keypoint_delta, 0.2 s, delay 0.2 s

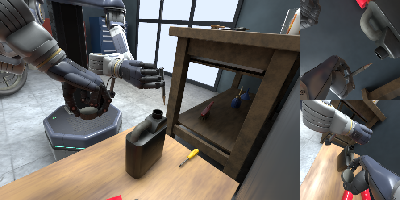R -143 205 334, 0 100 0, 92 0 40, 36, tips 15 21 124, 24 73 126, 6 72 125, -10 43 56, -22 42 51. L 59 143 445, 98 2 20, -20 2 98, 1, tips 17 -34 106, 19 -55 109, 7 -46 63, -10 -42 56, -22 -42 51. Camera 453, 4 43 90, 100 -8 0

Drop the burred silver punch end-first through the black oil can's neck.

R500500500514500506486500494t502522494i499488497m500490497r500499500l500500500 L499509498502495488500496497t501495497i501506496m500500500r500500500l501501501
